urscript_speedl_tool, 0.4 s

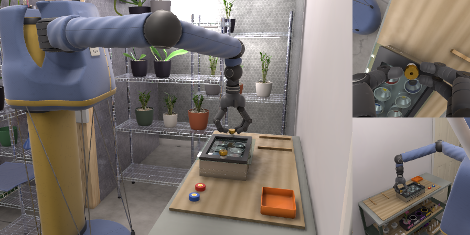R 238 442 1396, 0 100 -1, 99 0 13, 33, tips 0 -29 158, 15 27 160, -15 27 160. Base. Camera 551, 0 26 97, 100 1 0

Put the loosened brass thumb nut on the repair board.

speedl(in_tool([0.002, 0.000, 0.000, -0.01, 0.00, 0.06]), a=5)
rq_move(206)
set_thumb([0.000, 0.009, 0.000])
set_index([0.000, -0.006, 0.000])
set_middle([0.000, -0.006, 0.000])
set_base([0.000, 0.000, 0.000])
